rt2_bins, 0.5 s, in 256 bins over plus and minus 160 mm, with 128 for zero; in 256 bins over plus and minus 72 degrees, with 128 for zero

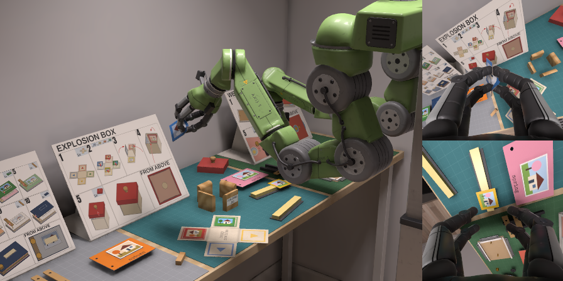R 539 -262 121, -11 1 -99, 93 -36 -10, 51, tips 19 -33 146, 18 34 146, -18 34 146, -18 -34 146. L 562 190 332, 66 4 -75, -34 -87 -34, 0, tips 19 5 146, 18 -7 146, -18 -7 145, -18 5 146. Base. Camera -547 1414 833, 60 -73 -32, -77 -63 -1

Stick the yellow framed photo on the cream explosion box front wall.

0 122 140 81 135 140 147 150 128 128 128 128 128 128 128 128 128 128 128 128 139 215 190 94 113 175 255 128 128 128 128 128 128 128 128 128 128 128 128 128 128 128
